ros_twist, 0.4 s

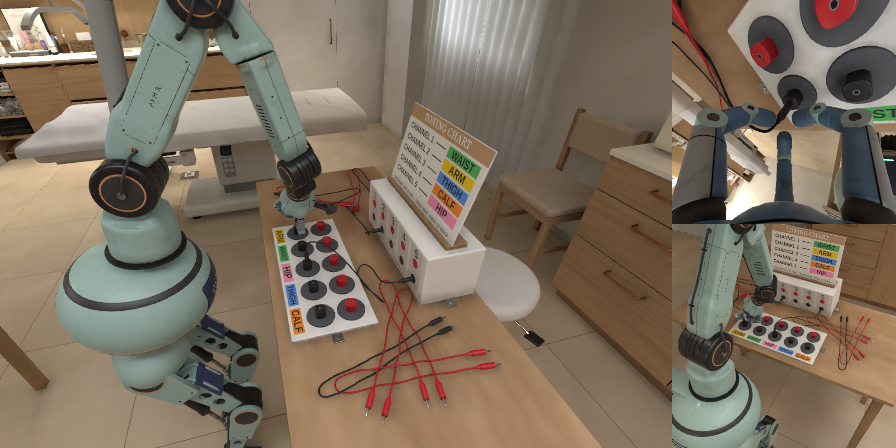R 307 108 70, -1 52 -86, -87 -43 -25, 21, tips 0 -18 133, 16 9 133, -16 10 132. Base. Camera 232 -704 612, 18 80 -57, 97 -24 -2

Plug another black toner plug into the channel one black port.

twist: {linear: {x: 0.015, y: -0.028, z: 0.050}, angular: {x: 0.02, y: 0.00, z: -0.24}}
gripper: {position: 0.021}
thumb: {thumb_x: 0.000, thumb_y: 0.000, thumb_z: 0.000}
index: {index_x: 0.000, index_y: 0.000, index_z: 0.000}
middle: {middle_x: 0.000, middle_y: 0.000, middle_z: 0.000}
cmd_vel: {linear: {x: 0.000, y: 0.000}, angular: {z: 0.000}}
